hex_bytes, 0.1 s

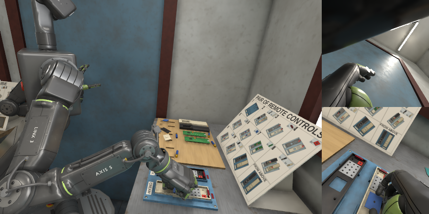R 89 421 407, 4 98 19, 100 -2 -9, 15, tips 16 24 108, 17 66 108, 6 44 67, -10 41 60, -21 40 55. L -367 172 927, 82 -49 29, 50 86 6, 96, tips 15 12 123, 21 -106 124, 4 -106 125, -13 -107 122, -28 -104 102. Base. Camera 435, 3 33 94, 100 -8 0

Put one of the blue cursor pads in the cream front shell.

800800800800800800E1A800800800800800800800800800800800800800800800800800800800800800000800800800800800800800800800800800800800800800800800800
